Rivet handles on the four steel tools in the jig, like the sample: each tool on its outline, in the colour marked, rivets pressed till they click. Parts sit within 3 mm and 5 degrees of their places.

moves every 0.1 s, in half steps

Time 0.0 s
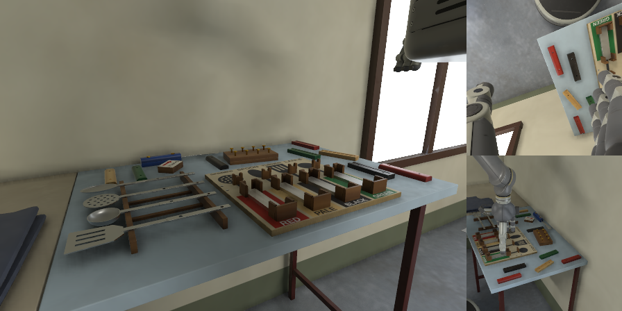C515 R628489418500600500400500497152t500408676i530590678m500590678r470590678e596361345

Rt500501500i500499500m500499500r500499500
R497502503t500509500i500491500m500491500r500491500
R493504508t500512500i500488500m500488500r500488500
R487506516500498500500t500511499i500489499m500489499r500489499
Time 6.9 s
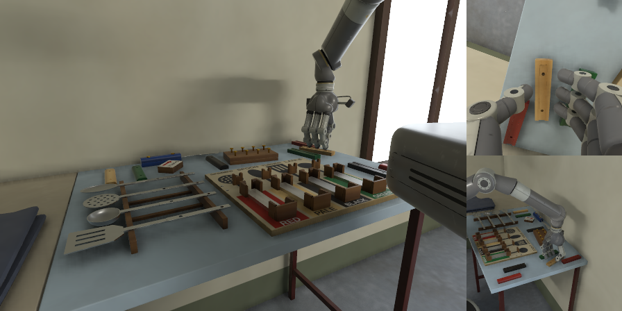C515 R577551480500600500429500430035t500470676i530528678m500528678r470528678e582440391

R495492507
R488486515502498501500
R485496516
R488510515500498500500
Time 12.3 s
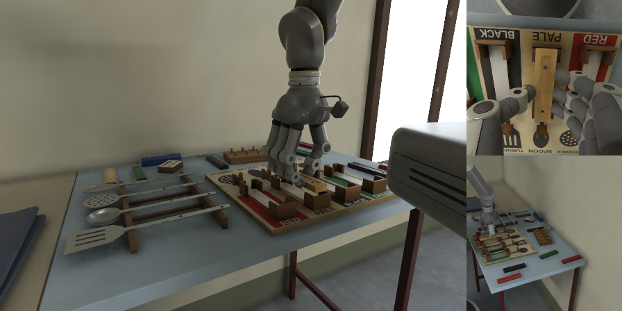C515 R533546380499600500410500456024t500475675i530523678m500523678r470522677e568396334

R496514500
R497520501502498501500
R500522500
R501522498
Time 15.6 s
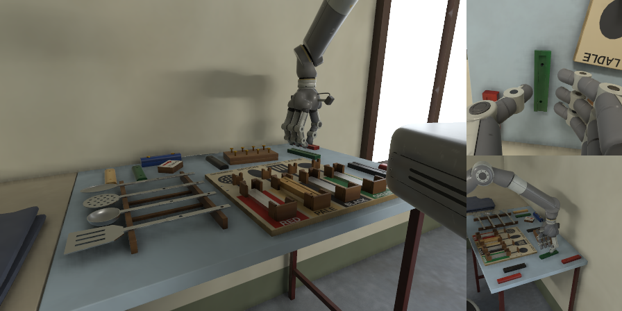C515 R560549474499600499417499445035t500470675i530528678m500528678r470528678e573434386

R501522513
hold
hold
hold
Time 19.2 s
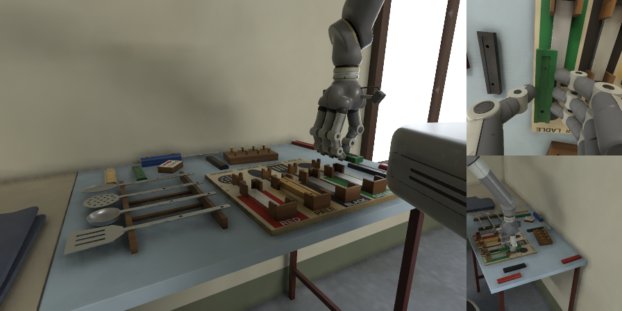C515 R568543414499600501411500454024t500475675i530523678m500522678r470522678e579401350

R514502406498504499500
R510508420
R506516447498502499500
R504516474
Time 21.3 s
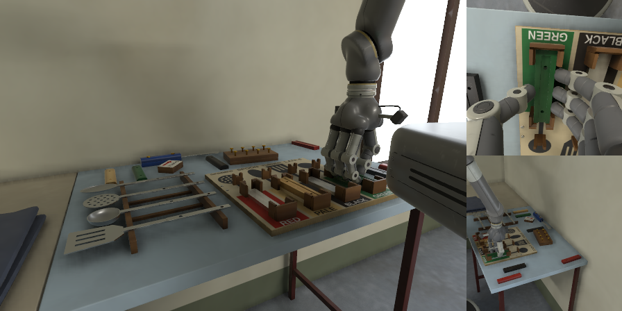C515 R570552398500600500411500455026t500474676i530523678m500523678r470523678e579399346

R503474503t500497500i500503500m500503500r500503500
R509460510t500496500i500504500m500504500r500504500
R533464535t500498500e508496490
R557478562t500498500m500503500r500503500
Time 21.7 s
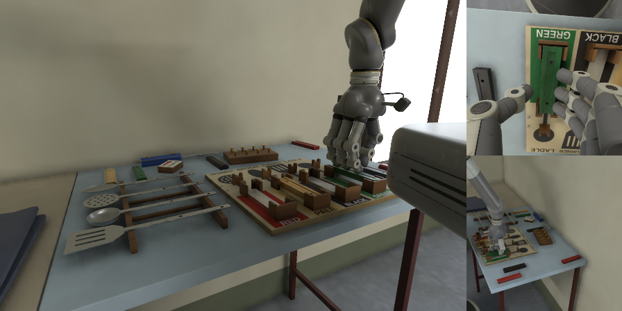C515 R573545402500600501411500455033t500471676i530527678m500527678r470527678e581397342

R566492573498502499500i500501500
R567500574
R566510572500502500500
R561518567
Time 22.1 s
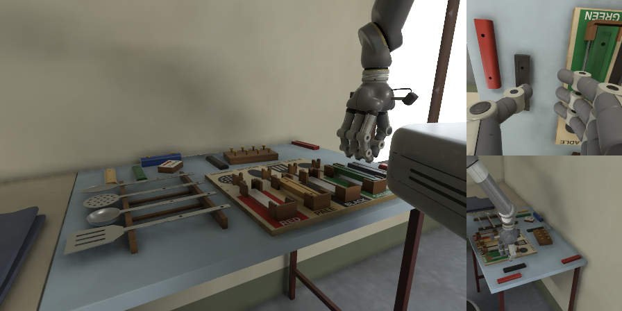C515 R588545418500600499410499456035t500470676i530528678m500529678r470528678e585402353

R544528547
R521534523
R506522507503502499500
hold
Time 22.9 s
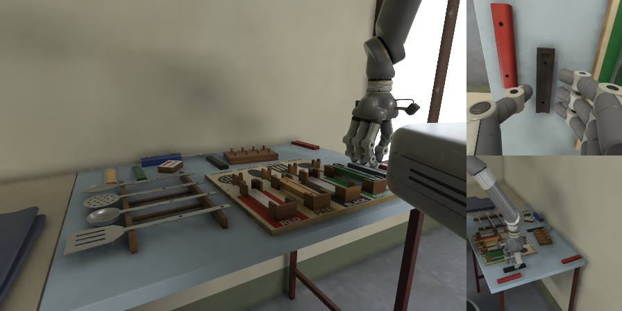C515 R594551425500600500410500457036t500470676i530528678m500529678r470528678e587407361

R500534500
R500534500
R498522499
R498510499
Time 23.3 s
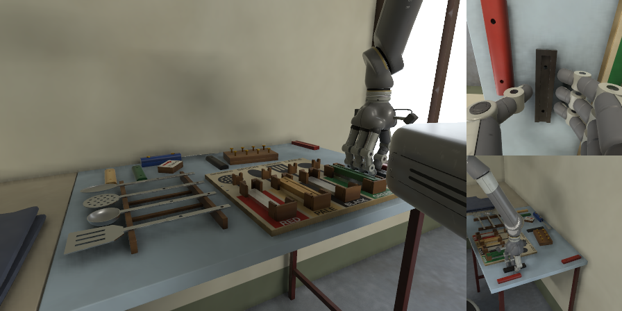C515 R594557425500600500410500457036t500470676i530528678m500528678r470528678e588410365

hold
R500504500r500501500
Rt500505500i500495500m500495500r500495500
hold
Ri500495500m500495500r500495500
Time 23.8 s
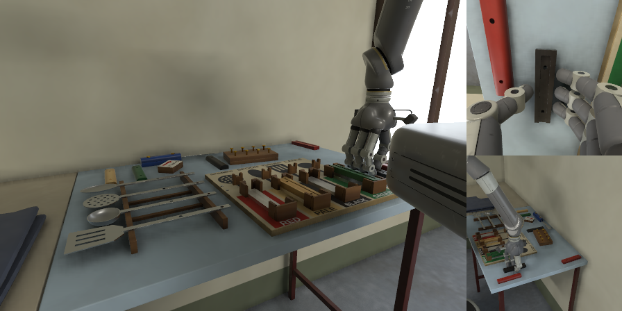C515 R594557425500600500410500457031t500471676i530525678m500525678r470525678e588410365

Rt500505500i500495500m500495500r500495500
Rt500505500i500495500m500495500r500495500
Rt500501500i500495500m500495500r500495500
Rt500504498i500499499m500499499r500499499
Rt500510496i500497498m500497498r500497498
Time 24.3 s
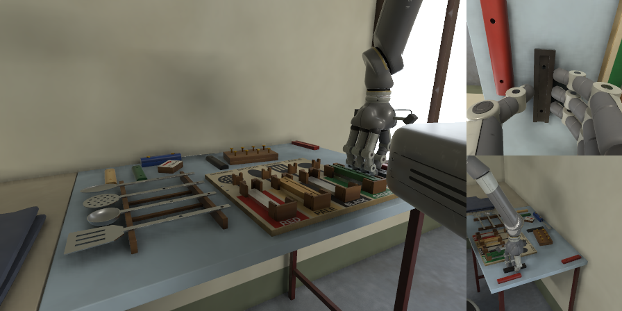C515 R594557425500600500410500457026t500472676i530521678m500521678r470521679e587410365

Rt500516495i500495498m500495498r500494498
Rt500516495i500493498m500493498r500493498
R499492497
R497472497t500514496
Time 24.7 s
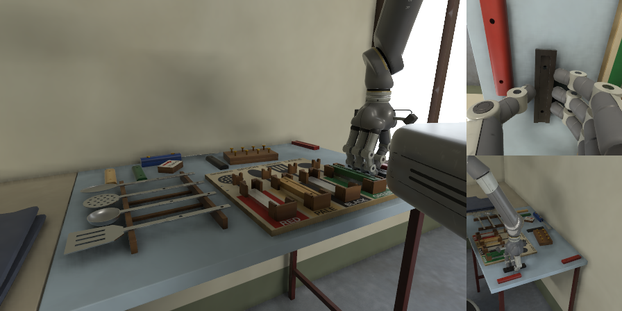C515 R594557425500600500410500457024t500475675i530522678m500522678r470522678e588409364

R485452488
R465442469
R444450452
R430470442
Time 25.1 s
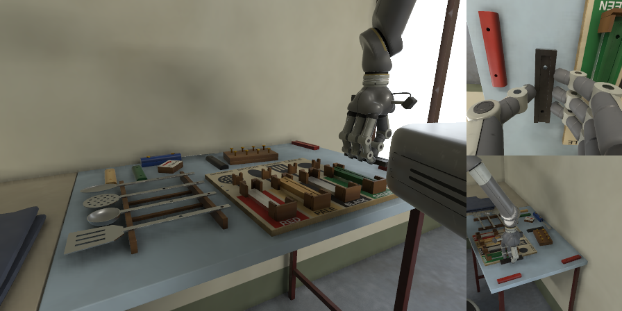C515 R587545418500600501410500457024t500475676i530522678m500522678r470522678e585402353

R426486438
R424492437
R424494437
R424496436499498502500
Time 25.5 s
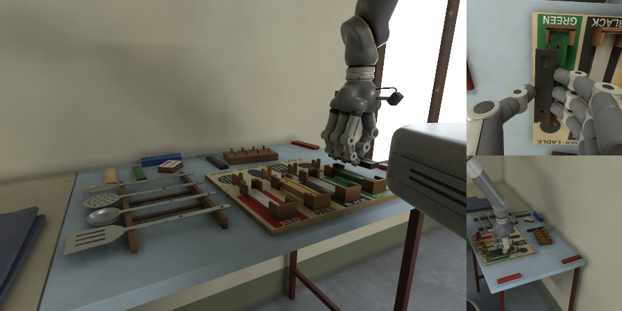C515 R570543404500600501410500457024t500475676i530522678m500522678r470522678e580397343

R426496438e476488463
R426498438e477492467
R437506447
R460516465
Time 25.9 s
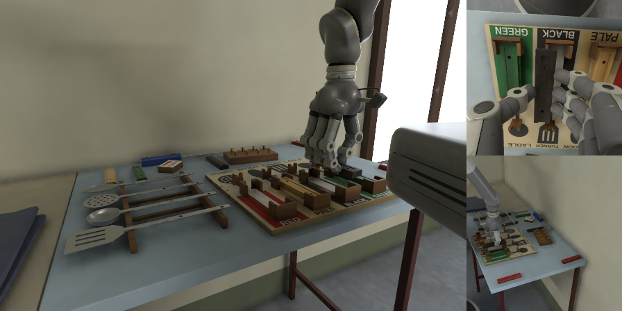C515 R554543391500600501410500456024t500475676i530522678m500522678r470522678e576395335

R479518483
R491510494
hold
hold
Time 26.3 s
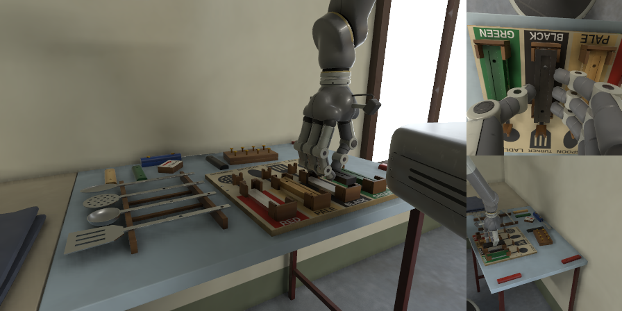C515 R551546389500600500410500456024t500475676i530522678m500522678r470522678e574396336

hold
R500506500
R498512499500498500500
R498520499
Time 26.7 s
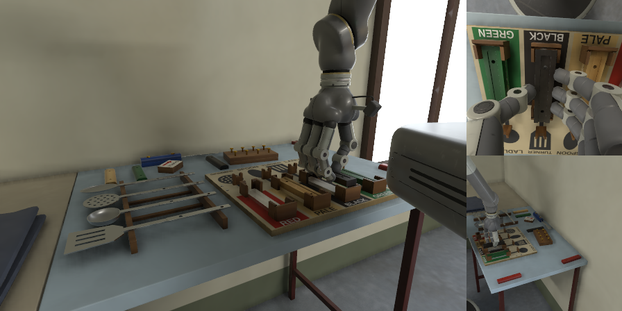C515 R551547389499600500410500455024t500475676i530522678m500522678r470522678e574396337

R499524502
R502522501
R500516500
R500508500
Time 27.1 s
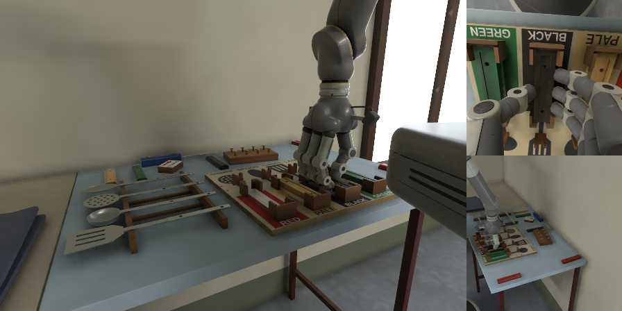C515 R551552389499600500411500455024t500475676i530522678m500522678r470522678e572398341

R500502500
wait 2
Rt500510497i500494498m500494498r500494498
R500498500t500503499i500498499m500498499r500498499
R500496500t500499500i500501500m500501500r500501500
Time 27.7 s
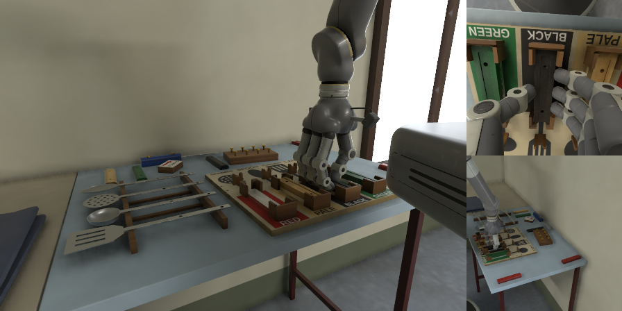C515 R551552389499600500411500455025t500474676i530522678m500522678r470522678e572398342

R500494500t500498500i500502500m500502500r500502500
R500484500t500497500i500503500m500503500r500503500
R500472500t500496500i500504500m500504500r500504500
R500462500t500497500i500504500m500504500r500505500
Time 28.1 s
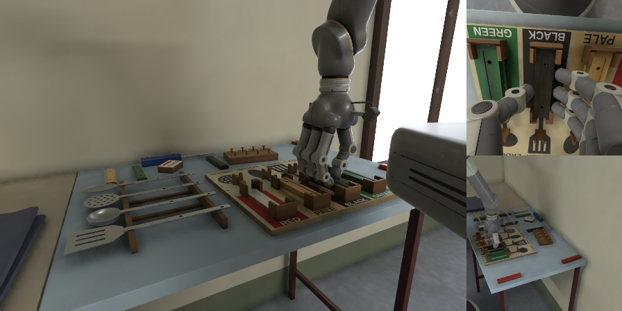C515 R551548389499600500411500455031t500471676i530526678m500525678r470525678e573397338

R500456500m500503500
R500458500r500502500
R500466500
R500480500
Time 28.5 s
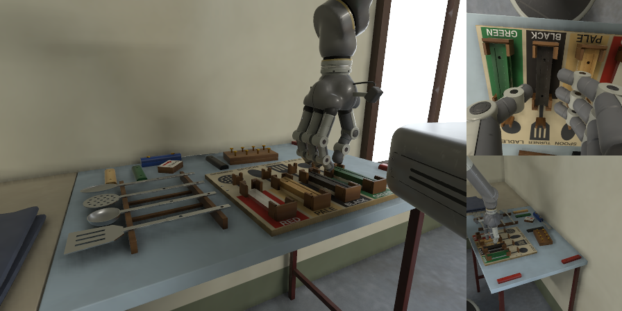C515 R551539389499600501411500455035t500469676i530528678m500528678r470529678e577394331

hold
hold
hold
Rt500497501i500505501m500503501r500505501
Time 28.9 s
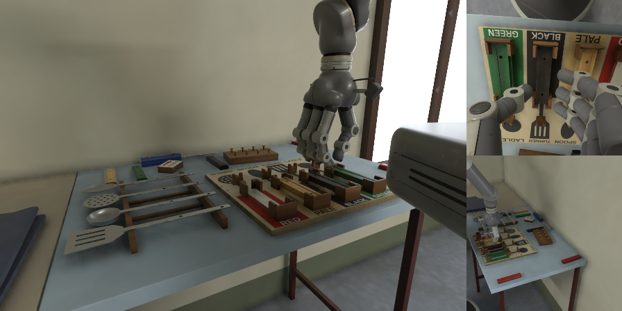C515 R551539389499600500411500455036t500469676i530528678m500528678r470529678e577394331

Rt500482505i500520504m500518504r500520504
Rt500460506i500558500m500540505r500557500
Rt500446500i500581484m500552500r500580484
Ri500571476m500544495r500571476
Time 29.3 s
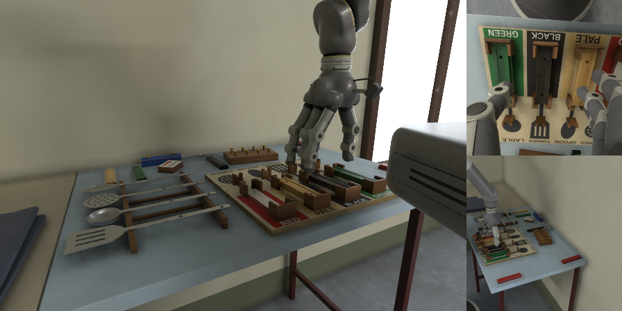C515 R551539389499600500411500455122t500428682i530596675m500573683r470595675e577394331

Rr500542478
Rt500486495i500517488r500517488
Ri500507494r500507494
hold
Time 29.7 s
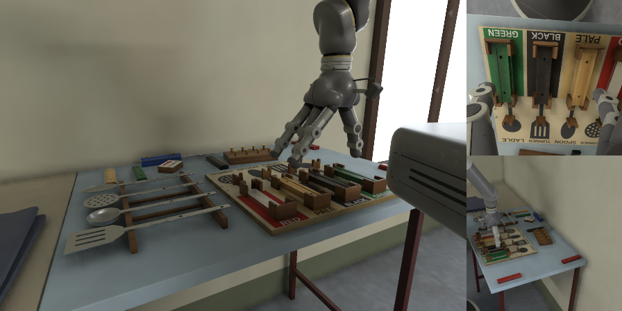C515 R551539389499600500411500455152t500410677i530624658m500590678r470624658e577394331

R502494505t500505499m500492500
R504484517t500511499m500488500
R507482535t500511500m500488500
R509490558t500509499m500489499
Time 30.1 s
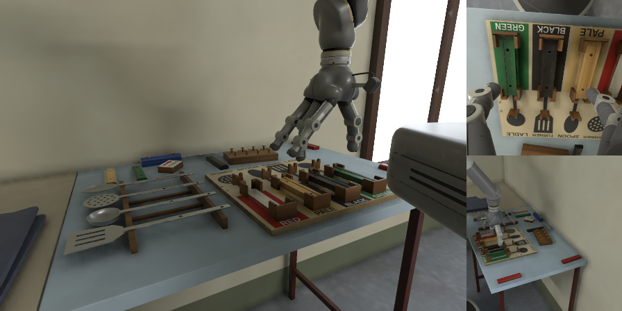C515 R552536394499600500411500455134t500420676i530625657m500577678r470625657e578394331

R512500574t500507500m500489500
R516504579502500501500t500506500m500488500
R516504579t500506500m500488500
R516506578501500503500t500507500m500488500
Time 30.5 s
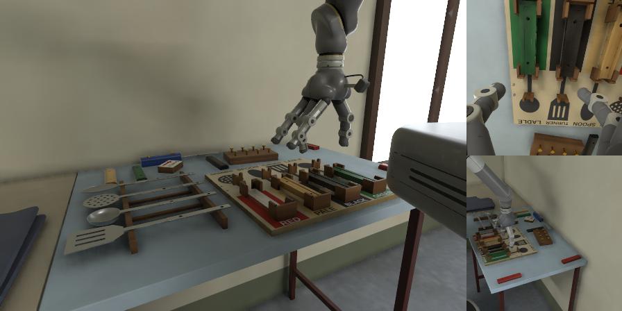C515 R555536412499600501411499455112t500427676i530625657m500562678r470625657e576398342

R514508579503498503500t500508499m500488500e493524549
R514508579503498503500t500509499m500488500e494524547
R514506579503500503500t500509499m500488497e498526549
R516506579503500503500t500509500m500488492
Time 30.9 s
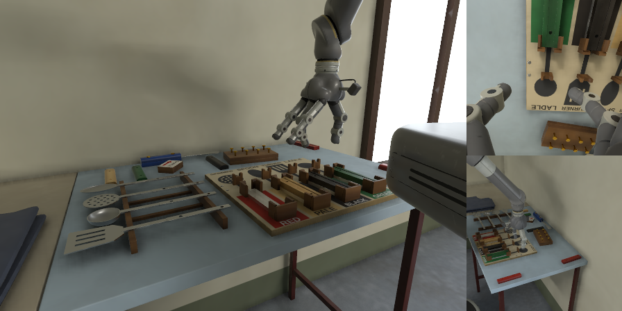C515 R558538430496600502411497454087t500437676i530625657m500547676r470625657e575404354

R516506579t500509500m500487486
R514506579504500501500t500510500m500488485
R514506579505498504500t500510500m500489490
R516506579t500510497m500490496
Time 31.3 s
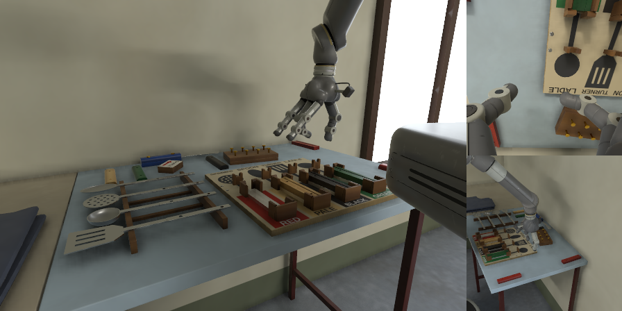C515 R562539448494600503412496453061t500447676i530625657m500531661r470625657e576411365

R516506579503500503500t500512490m500494499
R514508579503500503500t500512486m500495499
R514506579t500513485
R514506579503500503500t500511490m500498500
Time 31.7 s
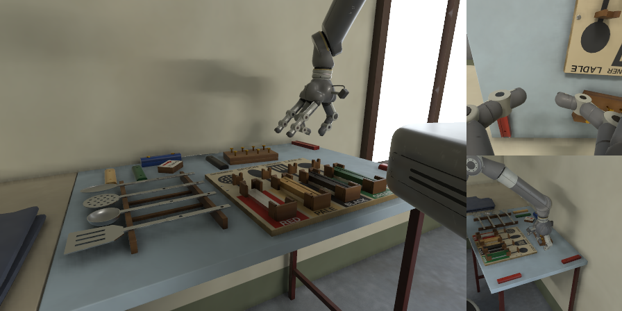C515 R565541465492600504412495453038t500464661i530625657m500526660r470625657e578421376

R514508579505500504500t500508495e505550543
R516508578t500506499
R514506579504498501500t500501502
R516506579503498503500t500503501
